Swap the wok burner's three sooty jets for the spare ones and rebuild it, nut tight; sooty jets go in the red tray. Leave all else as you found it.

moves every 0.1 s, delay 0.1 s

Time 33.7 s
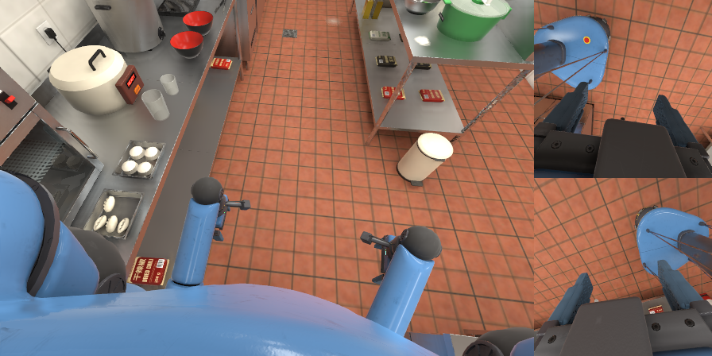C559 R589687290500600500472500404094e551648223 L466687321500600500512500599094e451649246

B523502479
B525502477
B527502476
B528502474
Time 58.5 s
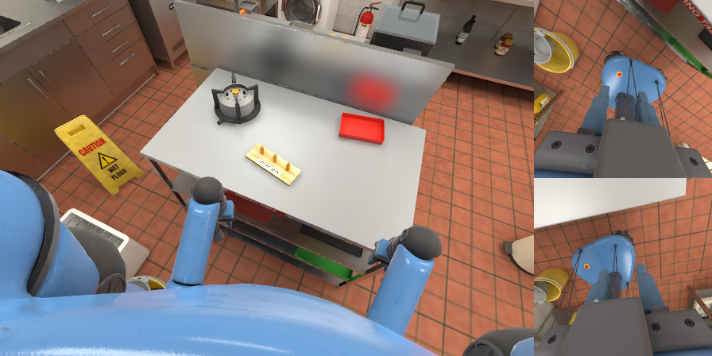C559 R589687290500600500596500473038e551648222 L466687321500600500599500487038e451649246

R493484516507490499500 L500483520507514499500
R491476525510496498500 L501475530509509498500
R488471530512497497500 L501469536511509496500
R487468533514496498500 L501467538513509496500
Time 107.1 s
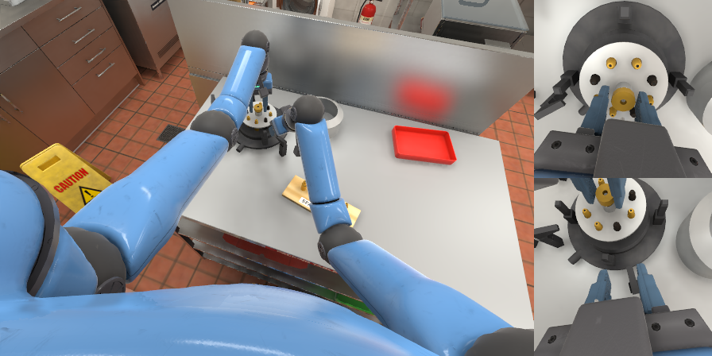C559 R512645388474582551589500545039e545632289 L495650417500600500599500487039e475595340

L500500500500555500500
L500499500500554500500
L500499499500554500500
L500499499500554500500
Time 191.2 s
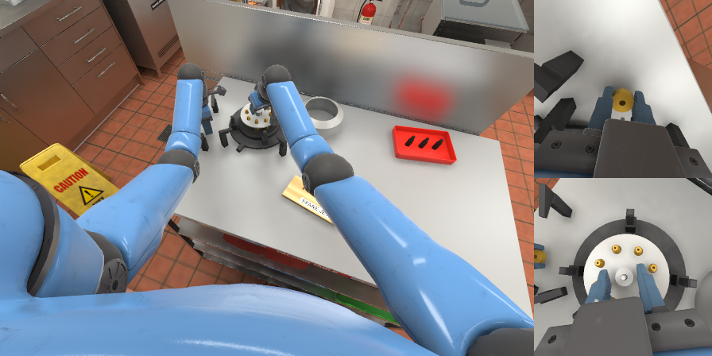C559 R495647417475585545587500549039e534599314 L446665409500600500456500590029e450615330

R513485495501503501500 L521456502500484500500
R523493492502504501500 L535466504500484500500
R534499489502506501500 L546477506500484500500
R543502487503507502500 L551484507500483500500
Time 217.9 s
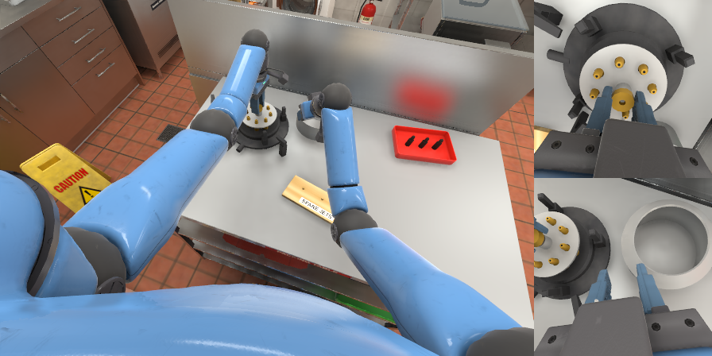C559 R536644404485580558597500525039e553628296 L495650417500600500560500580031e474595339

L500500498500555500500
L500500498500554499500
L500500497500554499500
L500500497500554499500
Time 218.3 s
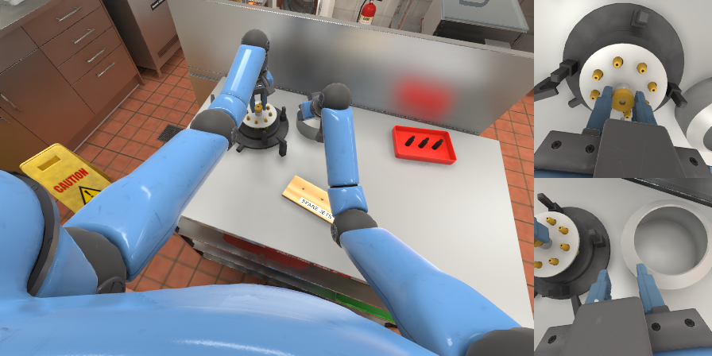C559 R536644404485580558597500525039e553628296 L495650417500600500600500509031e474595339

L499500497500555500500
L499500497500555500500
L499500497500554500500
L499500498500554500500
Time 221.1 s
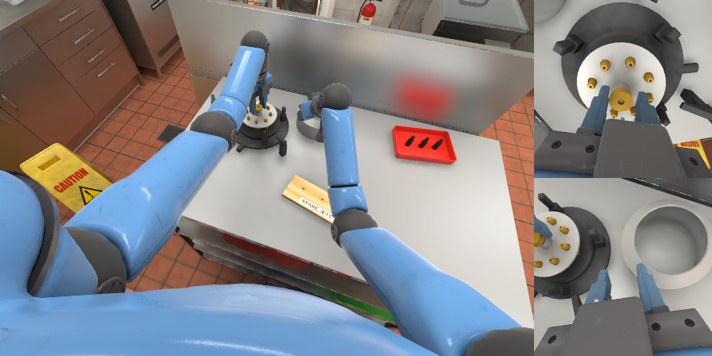C559 R536644404485580558597500525039e553628296 L495650416500600500441500420039e474596339

L500499500500448500500
L500499499500448500500
L500500499499448500500
L500500500499448500500
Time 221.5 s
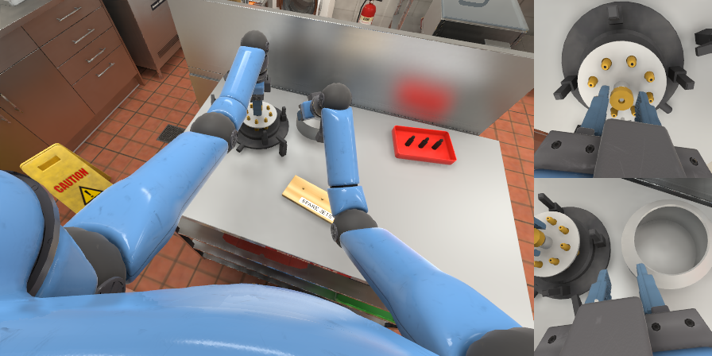C559 R536644404485580558597500525039e553628296 L495650416501600500516500401039e474596339

L500499500500448501500
L500500500500448501500
L501500499500448500500
L500499500500448500500
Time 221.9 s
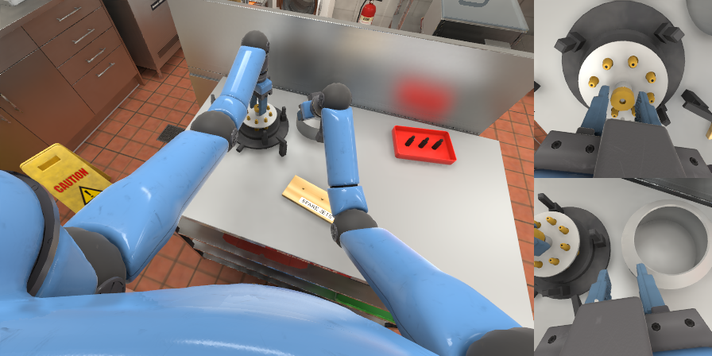C559 R536644404485580558597500525039e553628296 L495650416500600500582500443039e475595339

L500499500500448500500
L500499500500448500500
L500500499500448500500
L500500499500447500500
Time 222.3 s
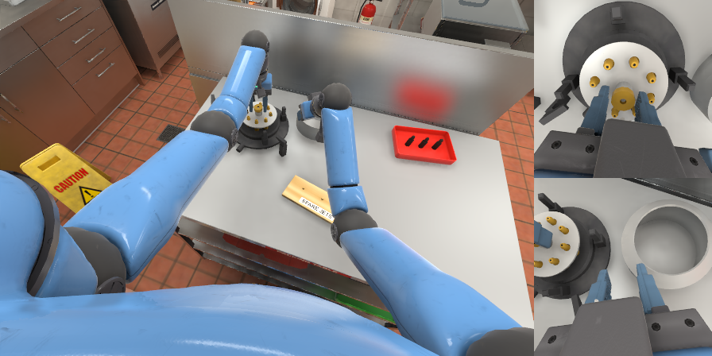C559 R536644404485580558597500525039e553628296 L495650416500600500598500519039e475595339

L500500500500448500500
L500499500500448500500
L500499500500448500500
L500500499500448500500
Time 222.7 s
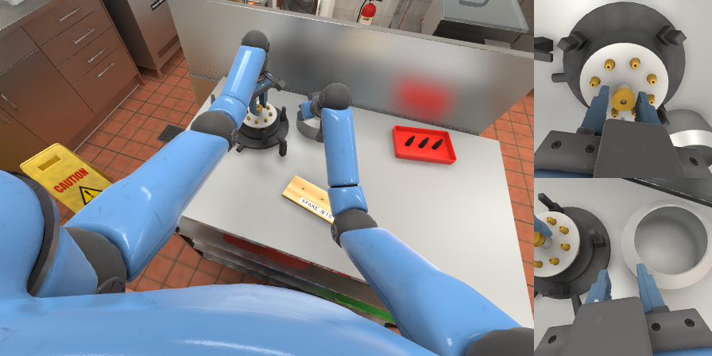C559 R536644404485580558597500525039e553628296 L495650417500600500555500583039e475595339

L500500499500448500500
L500500500500448500500
L500499500500448500500
L500499500500448500500
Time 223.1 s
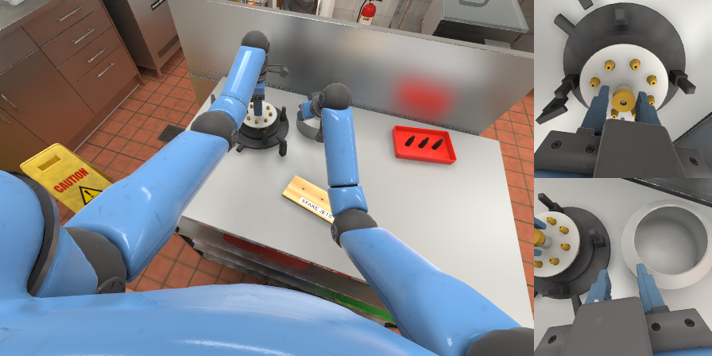C559 R536644404485580558597500525039e553628296 L495650416500600500479500598039e474595339

L500500500500448500500
L500500500500451500500
L500499499500470500500
L500499499500490500500
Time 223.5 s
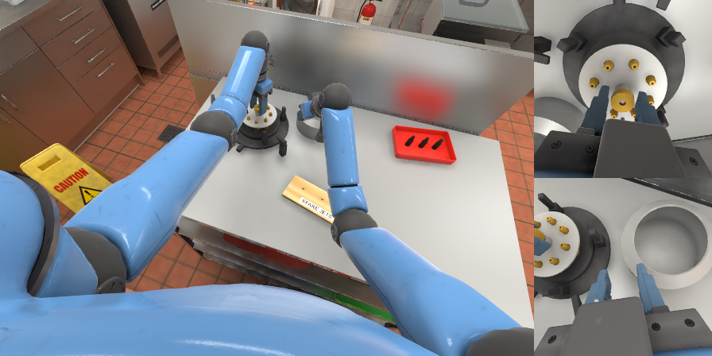C559 R536644404485580558597500525039e553628296 L495650416500600500423500564039e474595339

hold
hold
L500500500500501500481
L500500500500502500500
L500499500500505500500
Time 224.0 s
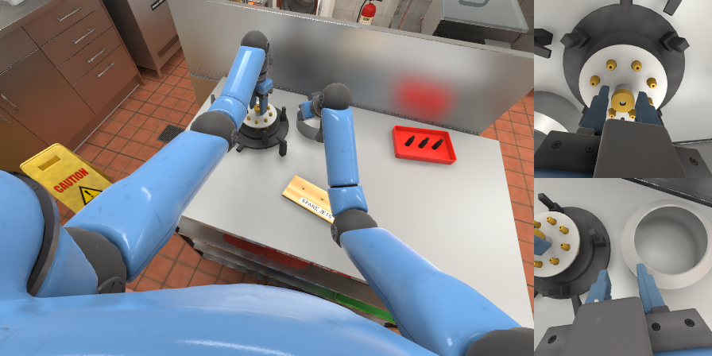C559 R536644404485580558597500525039e553628296 L495650416500600500423500564039e474595339

L500499500500511500500
L500499499500527500500
L500499499500543500500
L500499499500551500500
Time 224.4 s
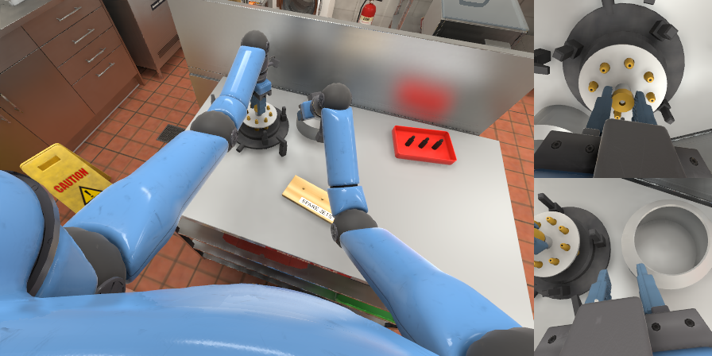C559 R536644404485580558597500525039e553628296 L495650416500600500454500589031e474595339

L500499499500552500500
L500499499500552500500
L501499499500552499500
L501499498500552499500
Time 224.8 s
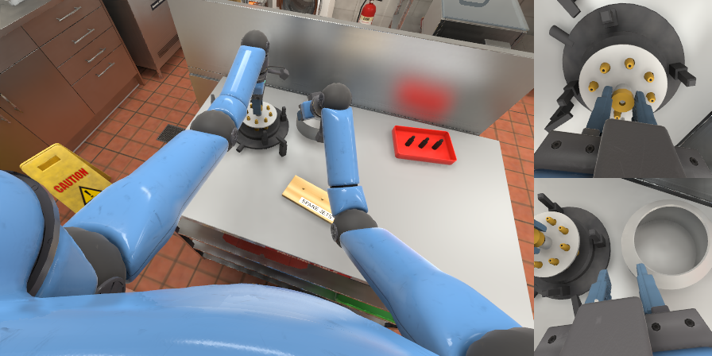C559 R536644404485580558597500525039e553628296 L495650417500600500532500595031e474595339

L500499498500553499500
L500499498500552500500
L500499498500552500500
L500499498500553499500
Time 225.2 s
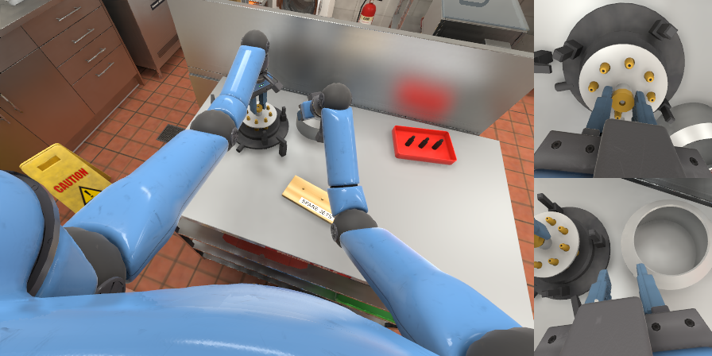C559 R536644404485580558597500525039e553628296 L495650417500600500590500544032e474595339

L500499498500551500500
L499499499500538500500
L499499500500524500500
L500500500500500500500
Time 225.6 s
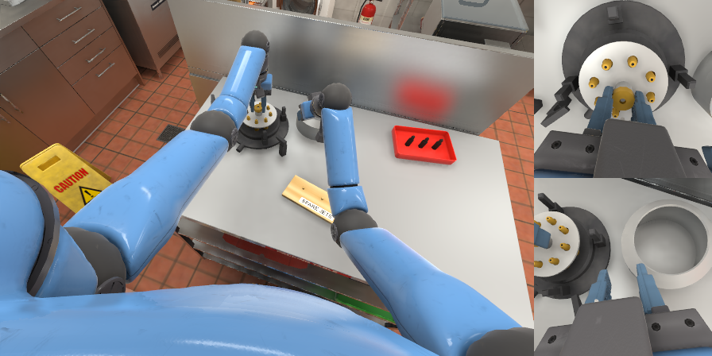C559 R536644404485580558597500525039e553628296 L495650416500600499599500488029e474595339

hold
hold
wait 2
L500500499500500500500
L499499499500506500500
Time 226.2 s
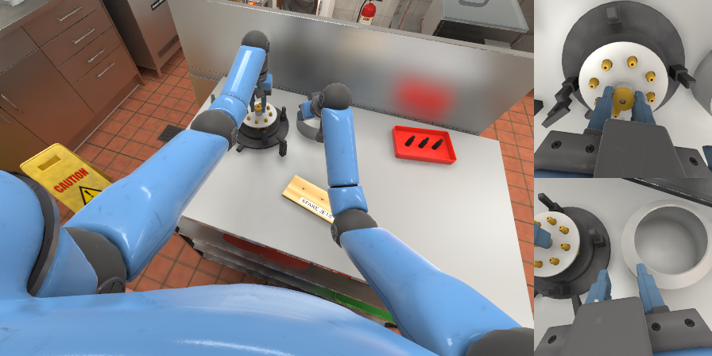C559 R536644404485580558597500525039e553628296 L495650417500600500600500494029e475595340

L499499499501513500500
L499499499501518500500
L499499499500520500500
L499499499500523500500
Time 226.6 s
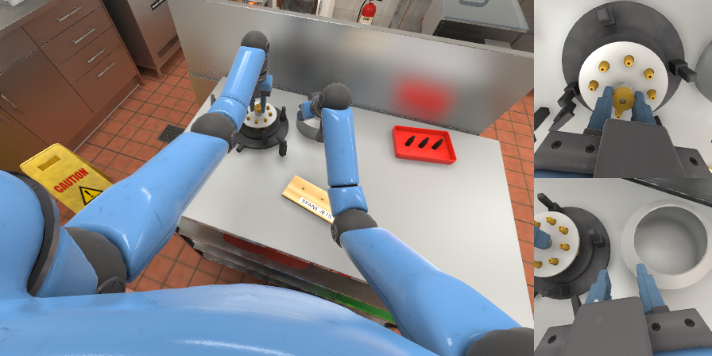C559 R536644404485580558597500525039e553628296 L495650416500600500597500477030e474596339

L499499500500526500500
L500499500500527500500
L500499500500527500500
L500499500500526500500
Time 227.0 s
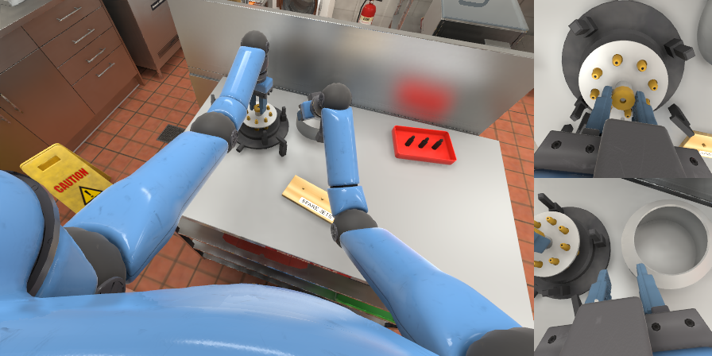C559 R536644404485580558597500525039e553628296 L495650416500600500582500443031e474596339

L500499500500524500500
L500499499501515500500
hold
hold
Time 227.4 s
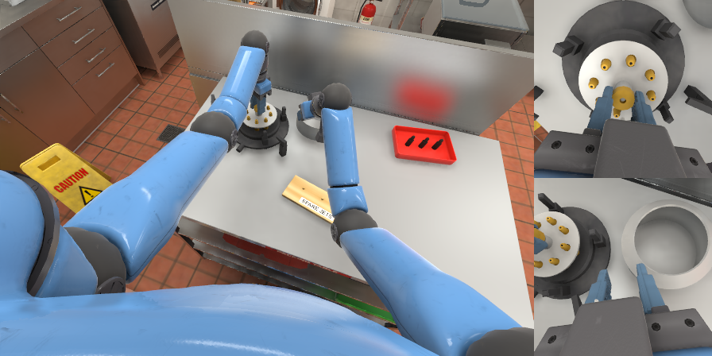C559 R536644404485580558597500525039e553628296 L495650416500600500563500422029e474597339

hold
hold
L500499499500507500500
L500499499500513500500
L501499500500517500500
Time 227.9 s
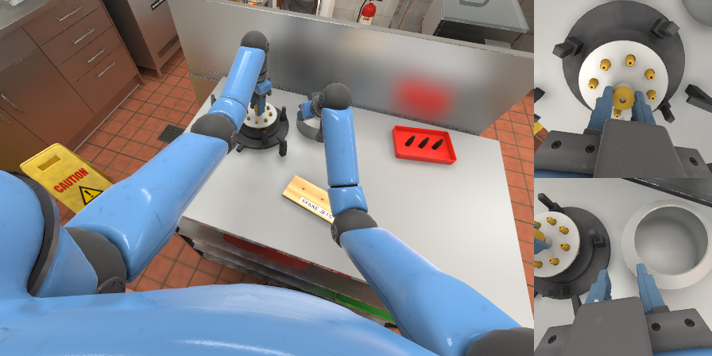C559 R536644404485580558597500525039e553628296 L495650416500600500559500419029e474597339

L501499500500517500500
L501499499500511500500
L501499499500505500500
hold
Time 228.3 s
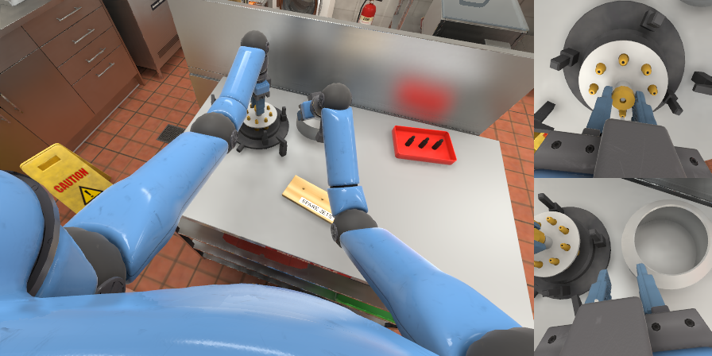C559 R536644404485580558597500525039e553628296 L495650416500600500544500410030e474596339

hold
L501500499500502500514
hold
hold
L500499499
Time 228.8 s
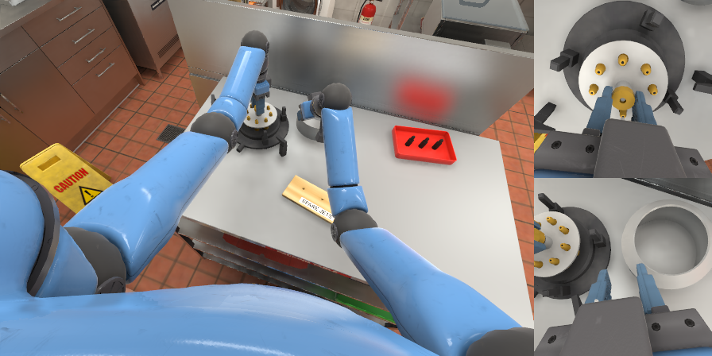C559 R536644404485580558597500525039e553628296 L495650416500600500543500410043e475596339

hold
hold
R499500505 L499495500500499500500
R499500513 L497486501500497499500
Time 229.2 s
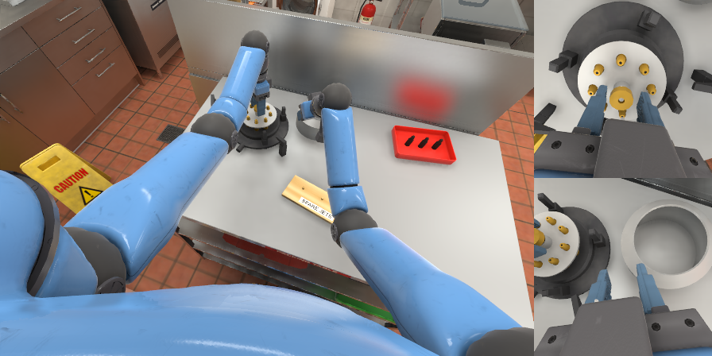C559 R536644404485580558597500525039e553627297 L495650416500600500543500410044e474596339

R499500521 L492483503502494497500
R500501526 L483488505503490494500
R499500526500501500500 L475495507504486492500
R498500521 L471498509505485492500
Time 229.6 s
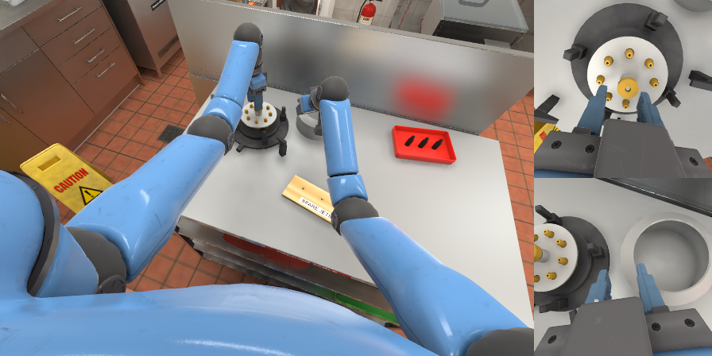C559 R536645414485580558597500525039e552619305 L489644418506600504553500415044e468600338

R499499512 L470501509506484493500
R500499504 L470501509507484493500
L470500509507484493500
L470500510507484493500
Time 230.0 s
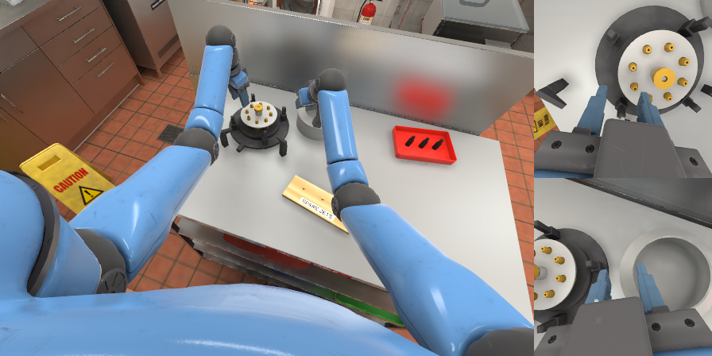C559 R536645419485580558597500525039e552616307 L476644422515597516572500431044e459608335

L470501510508484494500
R500500500 L469501510509484495500
L469500511509484495500
L469500511509484495500
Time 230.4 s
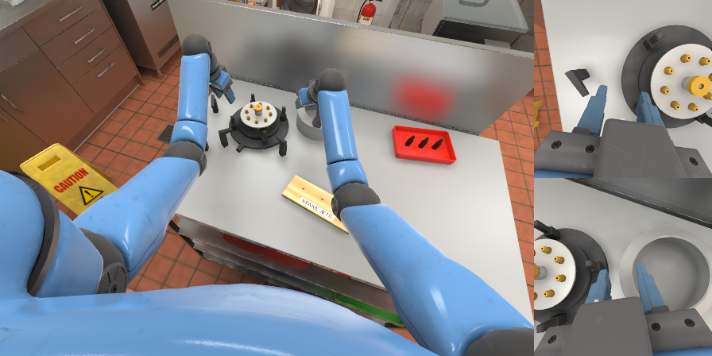C559 R536645419485580558597500525039e552616307 L463645427518593533587500451044e452614331

L468500510509484496500
L468500510509484497500
L469500509509485498500
L472500508508487498500
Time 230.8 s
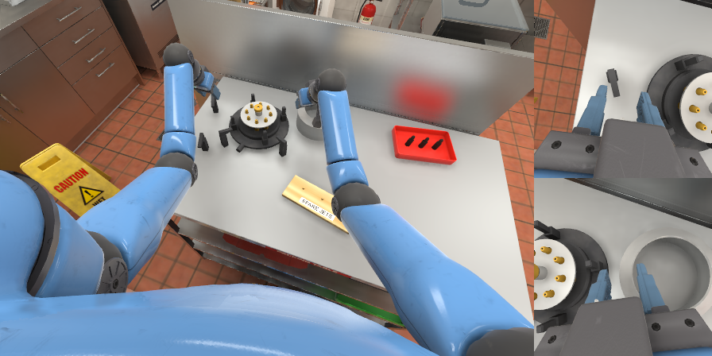C559 R536645419485580558597500525039e552616307 L449645431513586549597500474044e447619327

L481500505506491499500
L491499503
L499500500501499500500
hold
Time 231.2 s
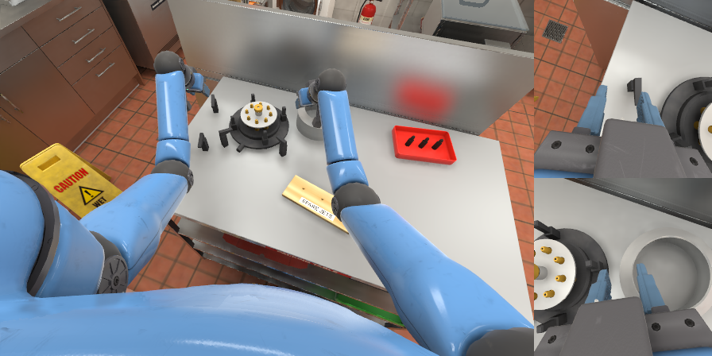C559 R536645419485580558597500525039e552616307 L442645434509582556599500484044e446621325

hold
L500499500
R500501500
R500508501
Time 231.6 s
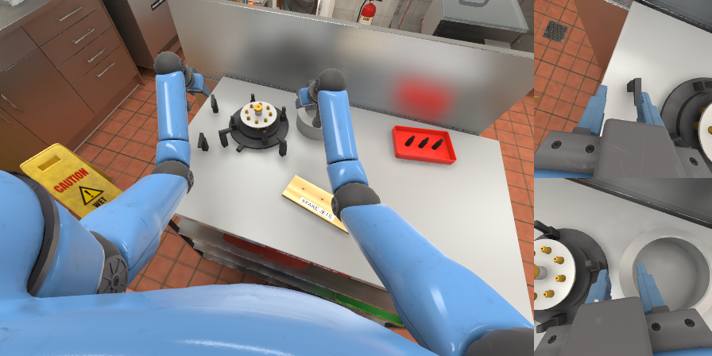C559 R536645419485580558597500524039e552616307 L442645433509582556599500485044e445621325

R500516503501500500500
R500521502
R500522501
R500518500
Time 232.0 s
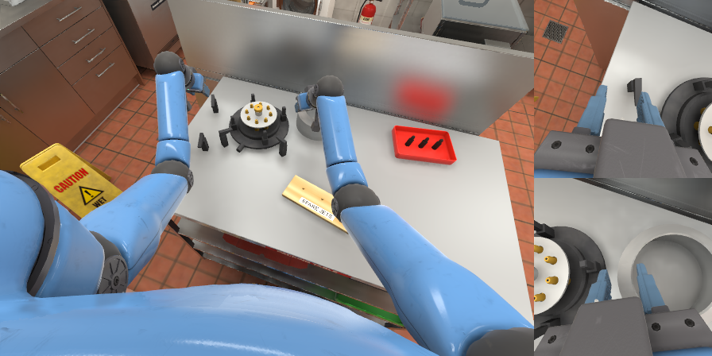C559 R536653420485579559597500524039e552617306 L442645433509582556599500485044e445621325

R500512500
R500506499
hold
R500499500
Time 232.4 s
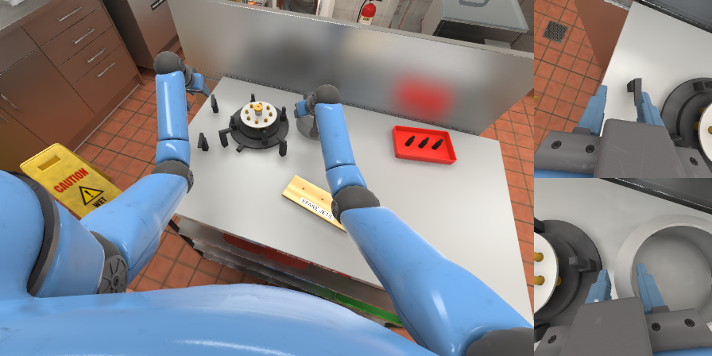C559 R536657420485579559597500525039e552618306 L442645433509582556599500485044e445621325

hold
R500499500500499500482 L500500500500500500494
hold
hold
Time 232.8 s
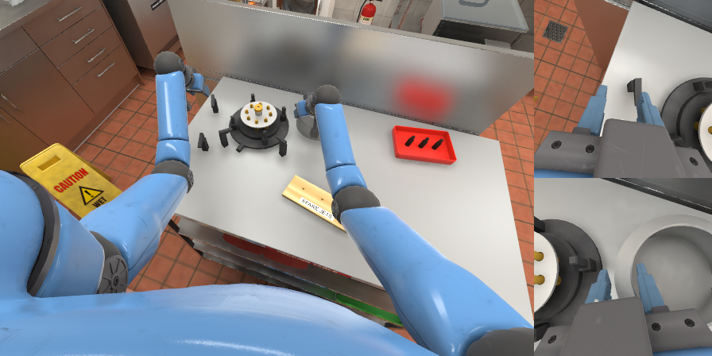C559 R536657420484579559597500525039e552618306 L442645433509582556599500485044e445621325

hold
hold
hold
R500498499 L501500500500499500500
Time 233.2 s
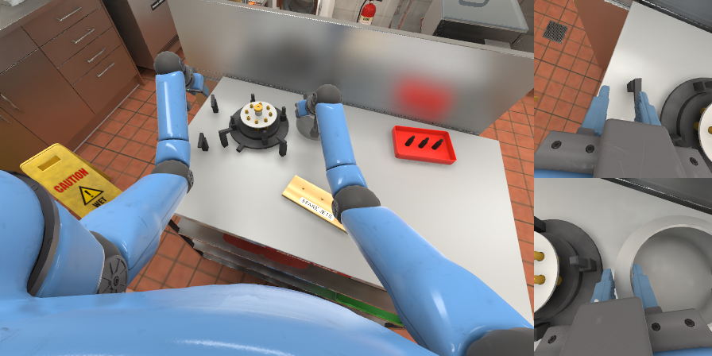C559 R535657420484579559597501525028e552618306 L442645433509582556599500485038e445621325

R500487499500497499500 L506501505500496500500
R499472500501493499500 L511504510500492500500
R496456500502489499500 L514505512500489500500
R491450496501486499504 L515507512500488500500
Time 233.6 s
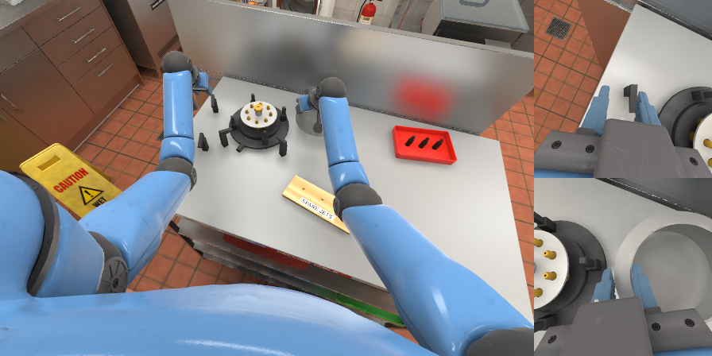C559 R535647419478579557594501535027e554616307 L446647437503583556600500495038e449619327

R479451492501485499500 L511508509500489500500
R467459489501485499500 L506510505500492500500
R457470487501485499500 L502506502501496500500
R452477485501485499500
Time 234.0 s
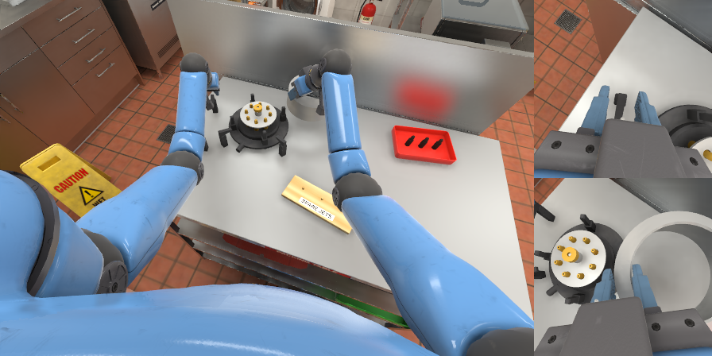C559 R521630415466580550583501555027e550611311 L449651441496582557600500508038e452617329

R449483483501485499500 L499499498500500500500
R449487483501484499500
R450491483501484500500 L500499499
R452496483501485500500
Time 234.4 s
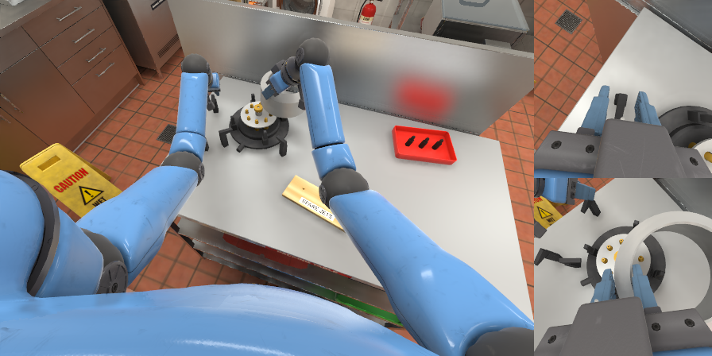C559 R499625408455580540567501574027e542608312 L449651440496582556600500508038e453617328

R458505485502487499500
R466514488502489499500
R480518492501491500500
R493517496501494500500
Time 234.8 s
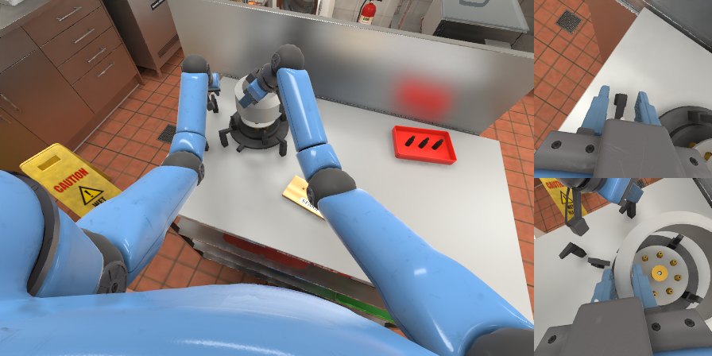C559 R484631403448579532553501585027e537607311 L449651440496582557600500508038e453617328

R500510499
hold
hold
hold
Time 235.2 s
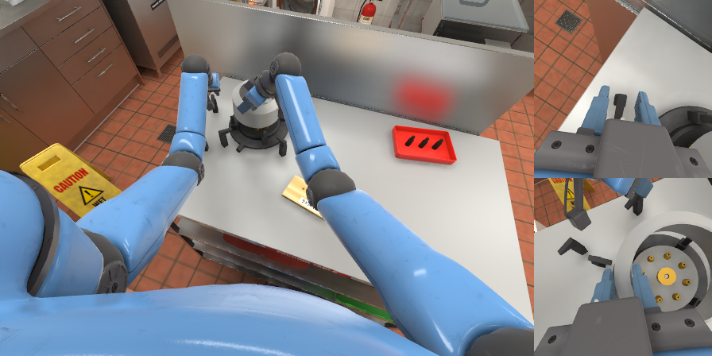C559 R483634402447579531551501586027e537608310 L449651440496582556600500508038e452617328

hold
R500498499502500499500
L500499499
hold
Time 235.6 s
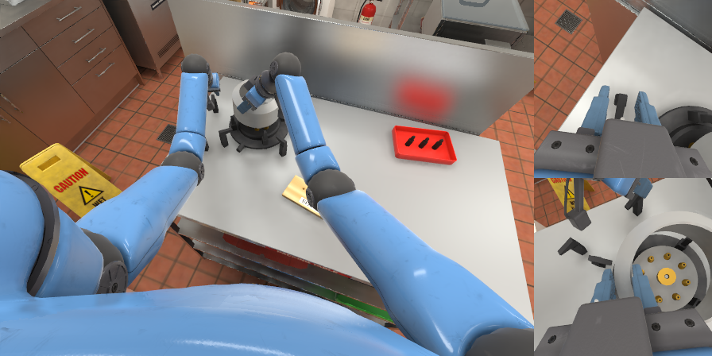C559 R483634402448579531551500586027e537608310 L449651440496582556600500508038e453617328

hold
R501492499500500497500 L500494497493500499500
R501488499499500495500 L500489496486500499500
R501494499499499495500 L500487496484500499500
R501504499499499497500 L501489495485500499500
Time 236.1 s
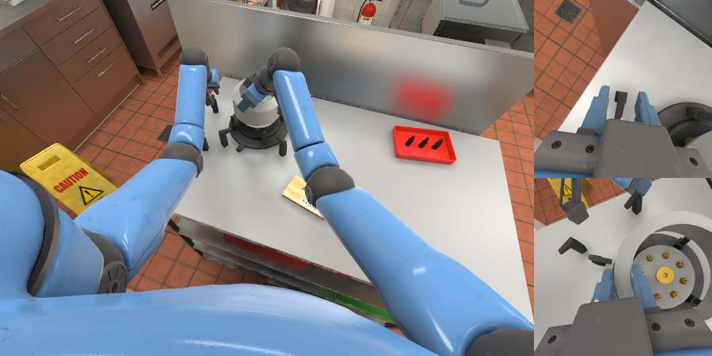C559 R484632402451582529551500586027e535605312 L449648440496589545600500508038e452607336

R501504499500500498500 L500492496490500499500
L500496498
hold
hold
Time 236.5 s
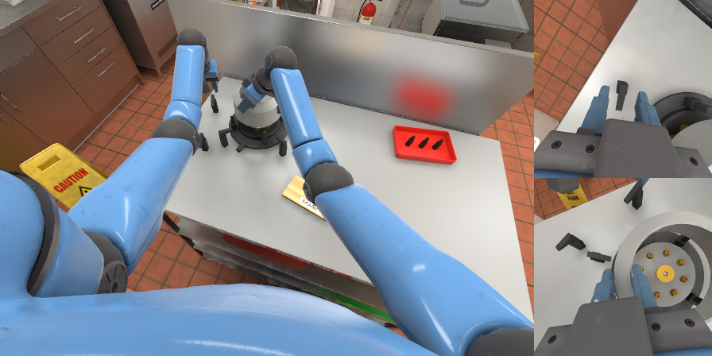C559 R484633402453584528551500586027e535604312 L449646438498594534600500508038e452601339

hold
R500506500 L501504501507500501500
R500514500501500500500 L501510503514500501500
R500517499 L500512503517500501500
